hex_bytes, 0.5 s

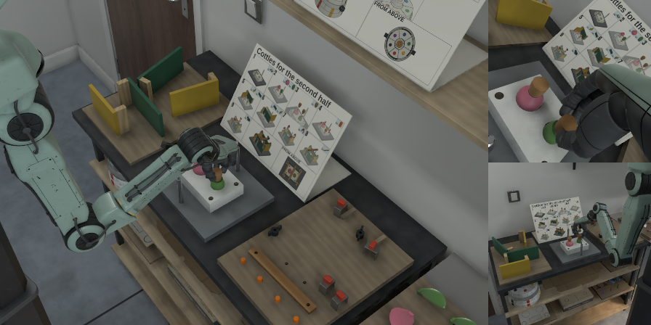R -78 1315 1205, 0 100 2, 46 -2 89, 22, tips 20 34 148, 31 75 150, 8 75 150, -13 52 67. Camera 1434, 0 73 69, 100 0 0

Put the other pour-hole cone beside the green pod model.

800800800800800800C727F376881D809856819801859819800800800
